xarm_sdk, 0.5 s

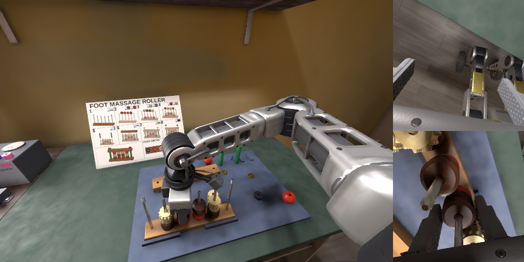R 342 -121 824, 0 0 -100, -90 43 0, 43. L 289 281 1016, 0 0 -100, 0 -100 0, 110. Base. Camera 119 -43 1217, 76 -41 -51, -48 -88 0
right.set_servo_cartesian([341.6, -121.5, 824.2, 179.9, 0.1, -115.2])
right.set_gripper_position(329)
left.set_servo_cartesian([289.2, 280.6, 1016.0, 180.0, 0.0, 0.0])
left.set_gripper_position(850)
base.move(0.0, 0.0, 0.0)

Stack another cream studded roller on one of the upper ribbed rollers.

right.set_servo_cartesian([341.5, -121.5, 836.0, 179.9, 0.1, -115.1])
right.set_gripper_position(360)
left.set_servo_cartesian([289.2, 280.6, 1016.1, 180.0, 0.0, 0.0])
